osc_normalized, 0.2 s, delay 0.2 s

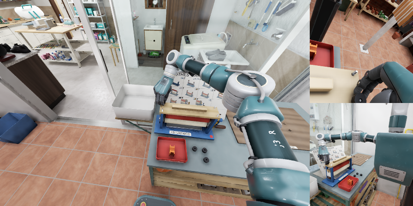R 560 23 198, 0 0 -100, -87 50 0, 18, tips 14 31 124, 24 63 125, 6 64 125, -10 40 61, -21 40 55. Base. Camera 134 10 624, 69 10 -72, 14 -99 0

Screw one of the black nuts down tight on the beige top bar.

[0.001, 0.003, 0.007, 0.005, 0.005, -0.635, 0.95, 0.000, 0.000, 0.000, 0.000, 0.000, 0.000, 0.000, 0.000, 0.000, 0.000, 0.003, -0.006, -0.002, 0.004, -0.006, 0.000, 0.000, 0.000]
